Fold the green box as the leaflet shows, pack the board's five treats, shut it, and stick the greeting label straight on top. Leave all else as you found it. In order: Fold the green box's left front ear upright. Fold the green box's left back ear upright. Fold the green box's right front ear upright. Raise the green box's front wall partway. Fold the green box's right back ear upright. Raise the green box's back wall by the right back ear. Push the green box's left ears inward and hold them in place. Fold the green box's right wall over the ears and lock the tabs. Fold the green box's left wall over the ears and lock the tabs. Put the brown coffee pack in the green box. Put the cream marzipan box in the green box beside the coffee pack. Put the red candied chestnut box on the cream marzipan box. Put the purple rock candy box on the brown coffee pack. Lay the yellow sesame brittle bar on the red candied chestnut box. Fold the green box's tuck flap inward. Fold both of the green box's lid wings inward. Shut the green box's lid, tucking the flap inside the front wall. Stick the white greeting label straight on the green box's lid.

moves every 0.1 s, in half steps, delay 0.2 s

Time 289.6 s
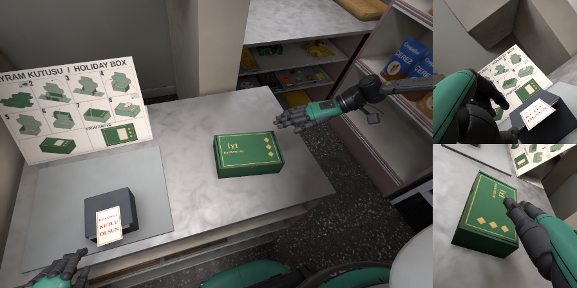C554 R587643367490599490401491511030t556604575i527643597m504653602r482645598l460622586e648546316 L440643270494570571506571430016t515475624i515432626m506457575r490460566l479461559e512628174

L511536542520480504500e532516538
L490518547e478514509
L484508541e462512494
L488502530e468506494
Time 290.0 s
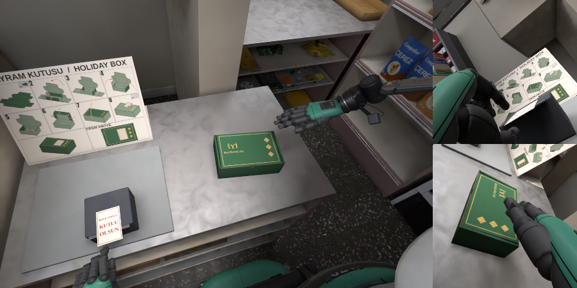C554 R587643367490599490401491511030t556604574i527643597m504653602r482645598l460623585e648546316 L447653277472550582516587453016t515475624i515432626m506457575r490460566l479461559e531633186

L492498523e475504494
L496496520e480502496
L496500511e488502498
Le496500499
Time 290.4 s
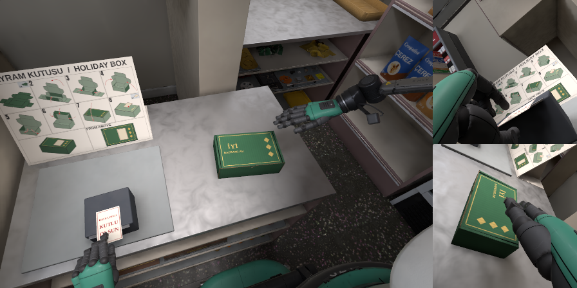C554 R587643367490599490401491511030t556604574i527643597m504653602r482645597l460623585e648546316 L445654283472550582516587453016t515475624i515432626m506457575r490460566l479461559e526634185

hold
hold
Lt500497500i500505499
Lt500496500i500506499
